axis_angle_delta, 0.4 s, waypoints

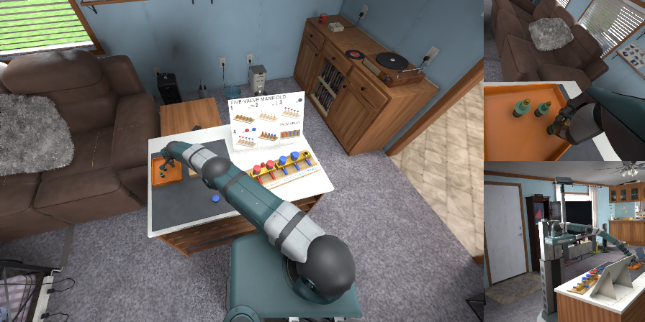R 590 552 870, 0 0 -100, 71 71 0, 4, tips 16 38 124, 24 56 125, 6 57 125. Base. Head 0 56. Camera 11 173 1746, 56 0 -83, 0 -100 0

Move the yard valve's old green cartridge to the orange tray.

position: 0.0 0.0 -0.1; rotation: 0.63 0.37 -0.69 0.1; gripper: 1.4; thumb: 0.0 -0.6 0.0; index: 0.0 0.6 0.0; middle: 0.0 0.6 0.0
head: -0.2 0.0
